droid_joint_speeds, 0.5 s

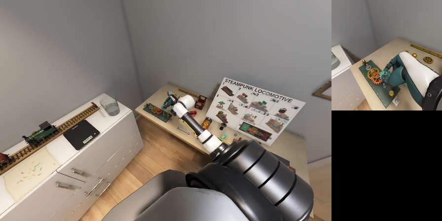R joints 3 31 103 24 -52 63, 529 -363 100, 42 48 -77, 75 -66 1, 4, tips 15 33 124, 17 58 125, 6 45 63, -10 42 56, -22 42 51. Torso joints 435. Base. Head -34 48. Camera 56 -50 677, 55 -38 -75, -57 -82 0

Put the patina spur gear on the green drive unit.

[-0.10, -0.06, 0.04, -0.10, 0.04, 0.05, 1.00, 0.000, 0.000, 0.000, 0.000, 0.000, 0.000, 0.000, 0.000, 0.000, 0.000, 0.000, 0.000, 0.000, 0.000, 0.000, 0.000, 0.000, 0.000, 0.000, 0.00, 0.00]
